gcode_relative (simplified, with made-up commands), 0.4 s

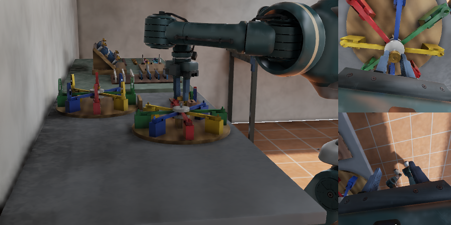R 499 -235 178, 1 0 -100, -46 -89 0, 69. L 495 180 117, 0 0 -100, -99 -16 0, 28. Base. Camera -636 1100 427, 77 -59 -24, -61 -79 0

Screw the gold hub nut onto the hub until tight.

T2 G91 G1 X0.1 Y0.1 Z-9.5 A0.0 B0.0 C0.0 S18.7
